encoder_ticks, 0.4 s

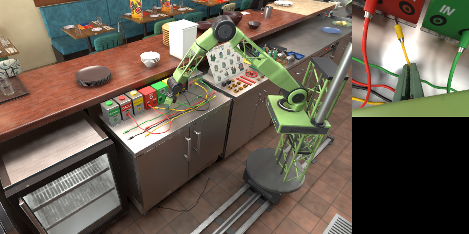R joints -4 47 101 -30 19 43, 940 29 880, 27 -15 -95, -20 -98 9, 4. Torso joints 656. Base. Camera 756 1445 1913, 6 -79 -61, -100 -8 -1
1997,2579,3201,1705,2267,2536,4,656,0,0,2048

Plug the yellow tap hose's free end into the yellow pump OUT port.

1982,2569,3225,1659,2287,2754,0,656,0,0,2048
